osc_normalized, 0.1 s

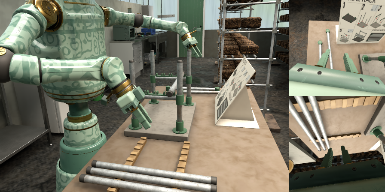R 461 -321 172, 53 8 -85, -15 99 0, 27. L 560 537 265, 56 -15 -81, -26 -97 0, 44. Base. Camera 662 -987 483, -28 91 -30, 96 28 -4

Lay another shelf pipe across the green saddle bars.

[0.008, -0.091, -0.114, -0.002, -0.004, -0.069, 0.50, 0.000, 0.000, 0.000, 0.000, 0.000, 0.000, 0.19, 0.000, 0.000, 0.000]
